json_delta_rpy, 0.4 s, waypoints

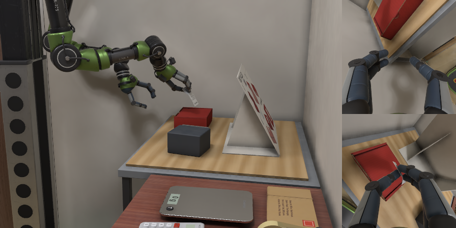R 558 -2 169, 75 16 -64, 58 -61 53, 0, tips 0 -4 145, 12 6 146, -12 14 145. L 389 115 99, 76 -2 -65, -58 -48 -66, 45, tips 0 32 145, 12 -31 146, -12 -30 147. Base. Camera 510 -1699 468, -1 97 -23, 100 1 0

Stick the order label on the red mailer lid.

{"right": {"position": {"x": 17.3, "y": 7.7, "z": -30.7}, "rotation": {"roll": -1.1, "pitch": -3.9, "yaw": 6.5}, "thumb": {"thumb_x": 0.0, "thumb_y": 4.3, "thumb_z": -1.7}, "index": {"index_x": 0.0, "index_y": -6.3, "index_z": -2.9}, "middle": {"middle_x": 0.0, "middle_y": -4.7, "middle_z": -1.8}}, "left": {"position": {"x": -7.9, "y": 3.6, "z": -2.9}, "rotation": {"roll": -0.7, "pitch": -0.4, "yaw": 2.0}, "thumb": {"thumb_x": 0.0, "thumb_y": 0.3, "thumb_z": -0.1}, "index": {"index_x": 0.0, "index_y": -0.1, "index_z": -0.1}, "middle": {"middle_x": 0.0, "middle_y": 0.5, "middle_z": -0.3}}, "base": {"forward": 0.0, "left": 0.1, "turn_left": 0.0}}
